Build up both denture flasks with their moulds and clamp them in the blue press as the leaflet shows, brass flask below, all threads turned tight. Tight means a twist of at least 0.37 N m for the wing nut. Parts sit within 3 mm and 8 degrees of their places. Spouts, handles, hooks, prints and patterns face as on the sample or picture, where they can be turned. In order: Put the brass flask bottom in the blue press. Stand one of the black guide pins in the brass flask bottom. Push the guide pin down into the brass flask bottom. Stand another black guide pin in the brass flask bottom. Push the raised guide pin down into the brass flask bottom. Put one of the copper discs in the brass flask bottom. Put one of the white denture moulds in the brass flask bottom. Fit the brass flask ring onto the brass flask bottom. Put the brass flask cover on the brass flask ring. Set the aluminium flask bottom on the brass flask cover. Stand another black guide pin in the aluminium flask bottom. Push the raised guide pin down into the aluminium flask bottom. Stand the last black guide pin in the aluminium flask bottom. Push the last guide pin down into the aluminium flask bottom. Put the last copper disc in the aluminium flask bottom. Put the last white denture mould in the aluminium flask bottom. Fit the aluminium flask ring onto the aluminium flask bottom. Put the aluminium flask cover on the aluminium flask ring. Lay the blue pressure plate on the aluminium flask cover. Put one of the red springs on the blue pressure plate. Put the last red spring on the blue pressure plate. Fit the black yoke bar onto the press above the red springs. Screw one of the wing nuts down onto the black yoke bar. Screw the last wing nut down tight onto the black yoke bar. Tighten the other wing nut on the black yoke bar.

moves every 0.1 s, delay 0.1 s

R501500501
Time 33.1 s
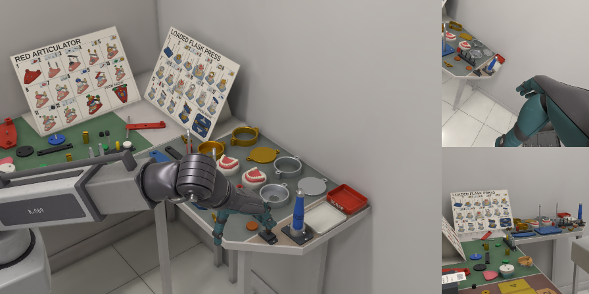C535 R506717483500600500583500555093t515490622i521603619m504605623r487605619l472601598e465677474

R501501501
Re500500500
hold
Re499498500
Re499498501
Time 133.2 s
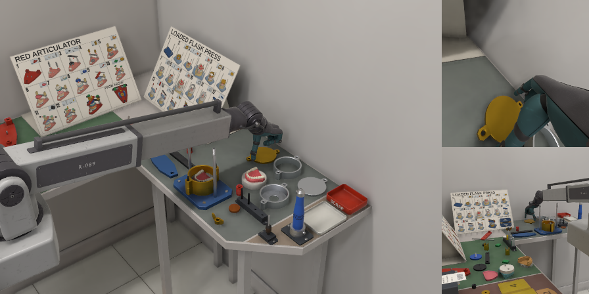C535 R535790660502600504563496577068t514481618i521591622m507536586r491531578l482532570e499738620

R501513501
R500511499
R500512499t499500500
R500513499
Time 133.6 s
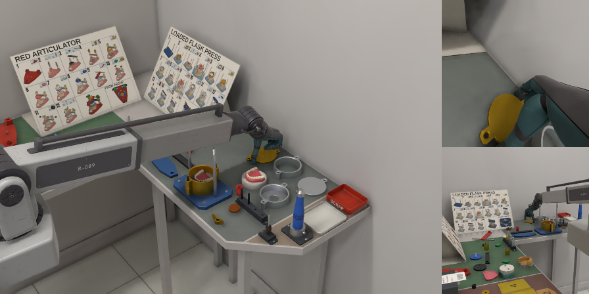C535 R535795661501600503563497577068t514481618i521591622m507536586r491531578l482532570e500741622

Rt499500500
Rt498500500i501499500
Rt497500500i501498500
Rt501511504i494499500
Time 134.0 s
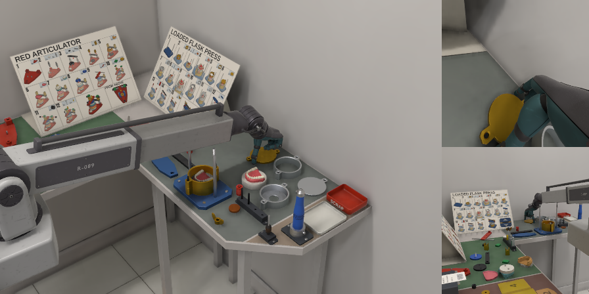C535 R535795661501600502563498577068t514481618i521592622m507536586r491531578l482532570e500742622

Rt501516504i494501499
hold
Ri498497500
R502513500503500497500
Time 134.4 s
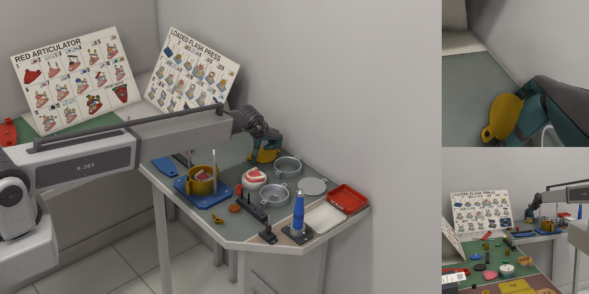C535 R535795661500600501563499577067t514484619i516594621m507536586r491531578l482532570e501741623

hold
Rt501508502i499500500
Ri499501500
Ri499500500
Ri499498500
Rt500508502i499497500
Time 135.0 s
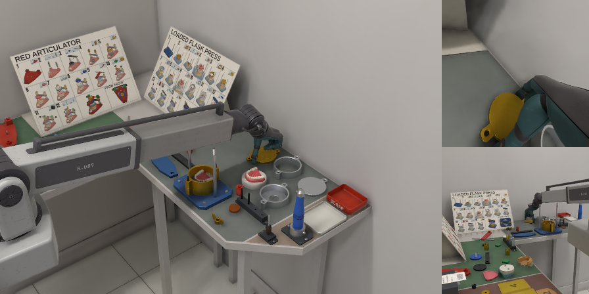C535 R535795661500600501563500578067t515483620i516594621m507536586r491531578l482532570e501741623

R501512500i499498500
Ri499501500
Rt501508502i500502500
Ri500501500
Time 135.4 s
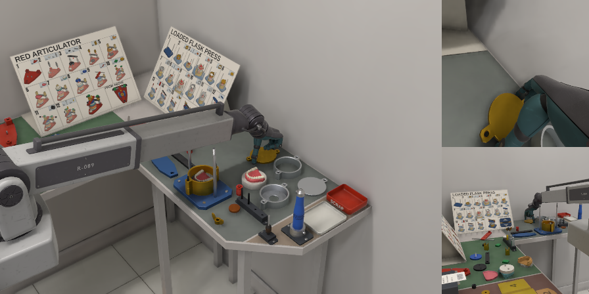C535 R535795661500600501563499578067t514483620i516593621m507536586r491531578l482532570e501741623

Ri500497500
Ri499496501
Ri499498500
Ri499500500
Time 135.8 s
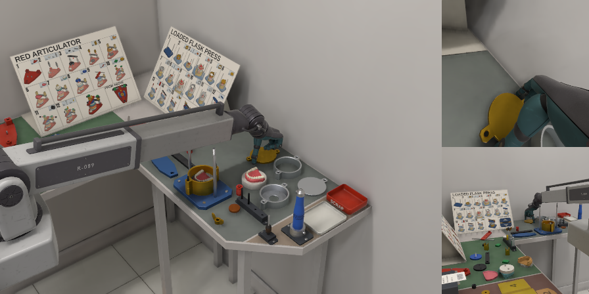C535 R535795661500600501563499577067t515483620i516593621m507536586r491531578l482532570e501741623

Ri499497500
Ri499495501
Ri500497500
Ri500499500
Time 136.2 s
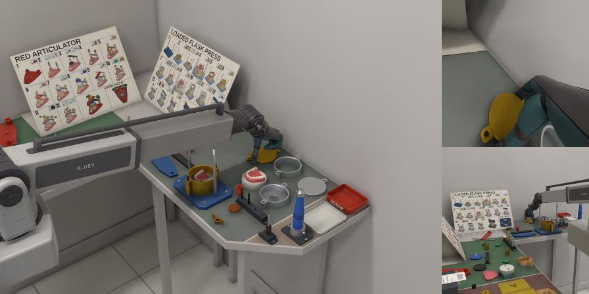C535 R535795661500600501563499578067t514483620i515593621m507536586r491531578l482532570e501741623

Ri500496501
hold
Ri499495501
hold
hold
Ri500495501
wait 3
Rt501514504i500494501r500500499
Rt500520504i500487501m500498496r500499496l501499497
Rt501527505i501482502l502499496
Ri501482501m500498496r500499496
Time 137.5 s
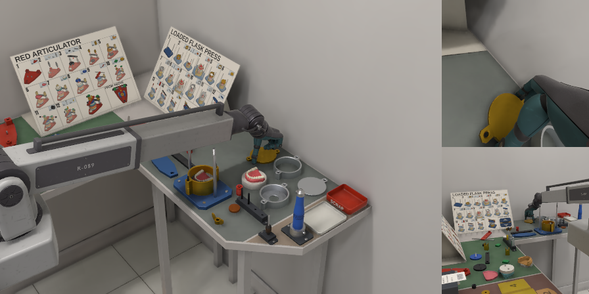C535 R535795661500600501563499577065t514483620i515590622m507535584r491531577l482532568e501741623

Rt501527504i501483501m500498496r500499496l502500496
Rt501529503i501483500m500499496r500499496l501499496
Rm500499496r500499496l501499496
Rt501529503i501483500m500499496r500499496l501499496
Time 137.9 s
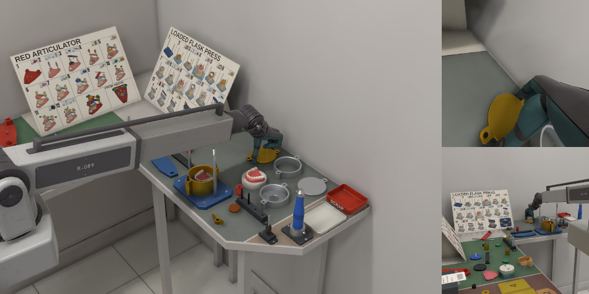C535 R535794661501600501563499577060t514485621i516585623m507533579r492530572l483531563e501741623

Rm500499496r500499496
Ri501482500m500499496r500499496l500500497
Rm500499496r500499496
hold
Rm500500497r500500496l500501499
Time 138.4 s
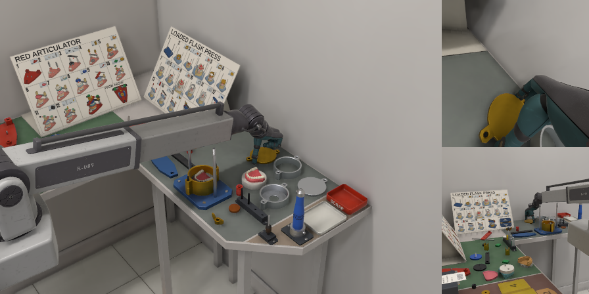C535 R535794661500600501563499577058t514486621i515586623m507532573r492528567l483530558e501741623

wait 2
R501512500
R501509500
R501507501
R500504501
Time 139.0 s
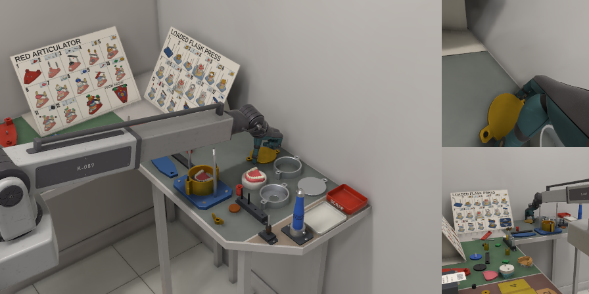C535 R535794661500600501563499577058t515486621i515585623m507532571r492528565l483531557e501741623

R500502500
R501499500
R501496501
R501493501
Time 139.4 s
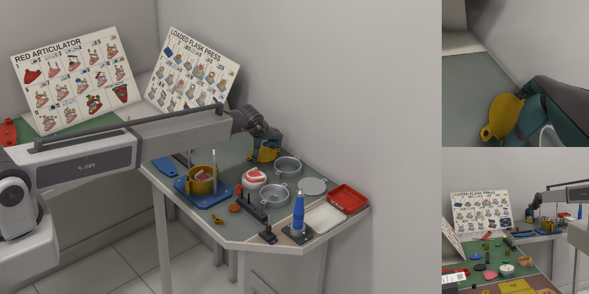C535 R535794661501600502563498577056t515489621i515587622m507532571r492528565l483531557e500740622

R500486499t500522502m500501499r500501498
R498478496
R488472488501498500500
R476473479500496500500
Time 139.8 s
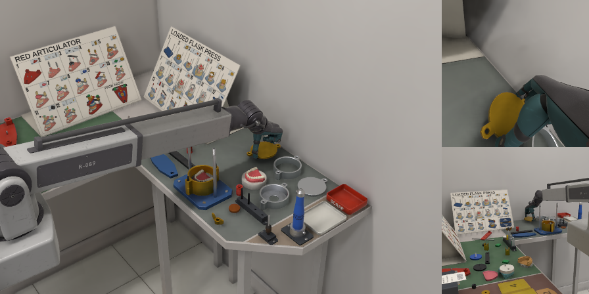C535 R534788660502600504563496577056t515491622i515589622m507533570r492529564l483531557e499736621

R467475472500495500500
R464478469500495501500
R463479467500495501500
R463480467499495501500
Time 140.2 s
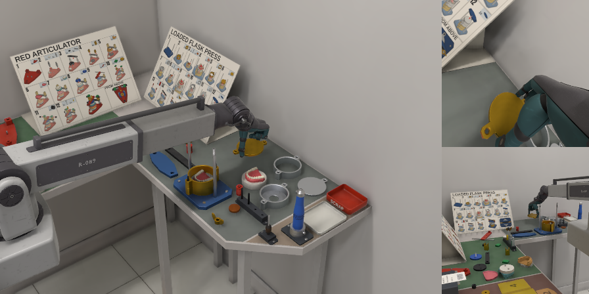C535 R520778649502600504558495582056t515490622i515589622m507533570r492529564l483531557e488728610

R463480467499494501500
R463480468499494501500
R463480467499494501500
R462479467499494501500
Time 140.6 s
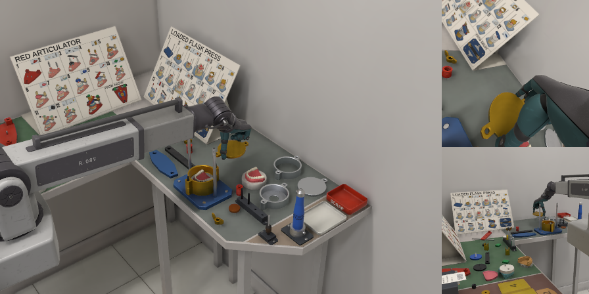C535 R504770635502600503551496586056t515490622i515589622m507533570r492529564l483531557e474720596

R463479467500494501500
R464483468500495501500
R468497472499495501500
R475512479499496501500
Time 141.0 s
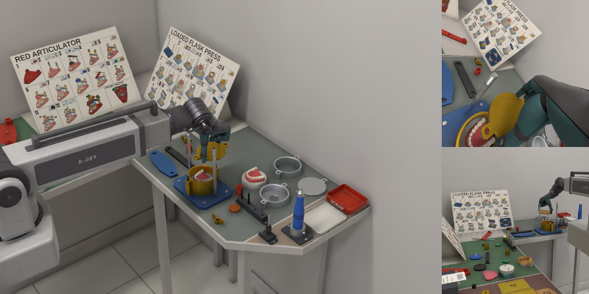C535 R489763622502600504544496590056t515490622i515589622m507533570r492529564l483531557e460713582

R486519488t499520501
R496518495
R501511499
hold
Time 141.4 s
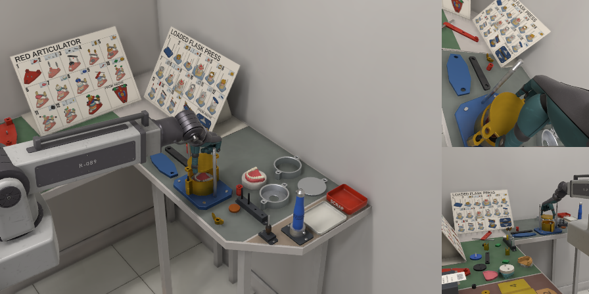C535 R483770618501600503541497591055t515491622i515590622m507533570r492529564l483531557e454718577

hold
hold
hold
R500499497499499501500
R499500495499498502500
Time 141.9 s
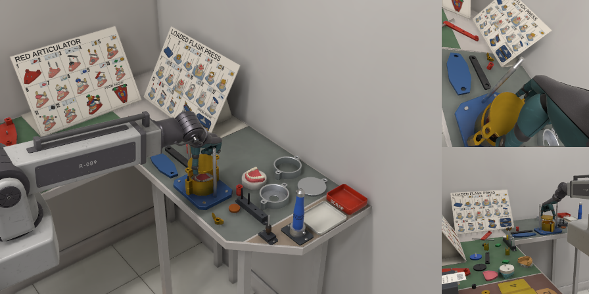C535 R483770618501600503541497591055t515491622i515590622m507533570r492529564l483531557e454719577

R500501495499499502500
R500503498
R500504499
R500504500
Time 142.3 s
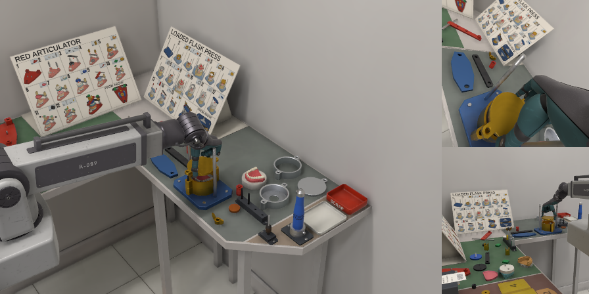C535 R483772616499600502540499592055t515491622i515590622m507533570r492529564l483531557e455720576

R501504500
R501505500
R501505500
R501504500t499518501i502477500
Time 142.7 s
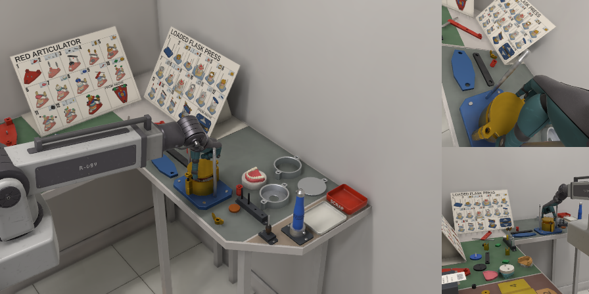C535 R483774616499600502540499592055t514491622i515590622m507533570r492529564l483531557e455721576

R501505500
R500505499
R500505499
R500504500
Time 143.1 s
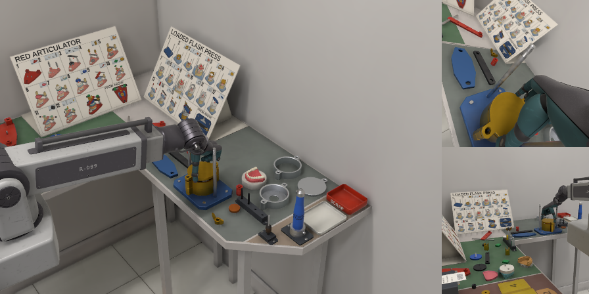C535 R483777616499600502540499592055t514491622i516590622m507533570r492529564l483531557e455724576

R501504500
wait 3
Rt499495499i500502500
Ri500503499
Rt499496498i500503499
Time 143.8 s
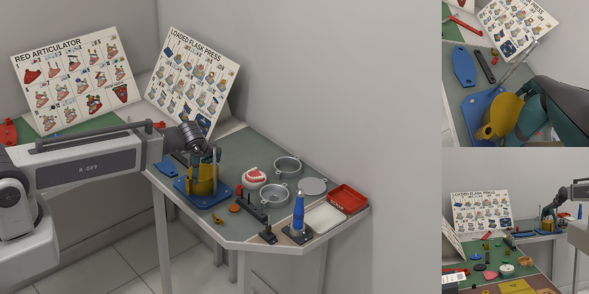C535 R483778616499600502540499592058t514489621i516592622m507533570r492529564l483531557e455725576

R501501500t500496498i500503499
Rt499496498i501500500
Rt499494498i503498501
Ri503497501
